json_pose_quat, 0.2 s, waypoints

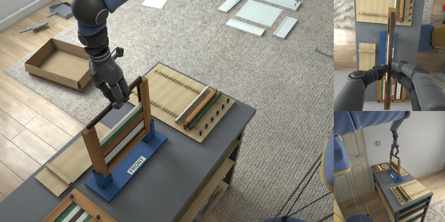R 791 157 373, -7 -5 -100, -99 14 6, 3, tips 0 -13 176, 15 12 178, -15 12 177. Base. Camera 262 712 1189, 33 -55 -76, -87 -49 -2
{"arm": {"position": [0.791, 0.157, 0.373], "rotation": [0.042, 0.658, -0.752, -0.004], "gripper": 0.003, "thumb": [0.000, -0.013, 0.176], "index": [0.015, 0.012, 0.178], "middle": [-0.015, 0.012, 0.177]}, "base": [0.000, 0.000, 0.000]}

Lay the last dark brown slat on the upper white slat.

{"arm": {"position": [0.791, 0.157, 0.367], "rotation": [0.031, 0.658, -0.752, -0.014], "gripper": 0.000, "thumb": [0.000, 0.009, 0.165], "index": [0.015, -0.006, 0.170], "middle": [-0.015, -0.004, 0.169]}}
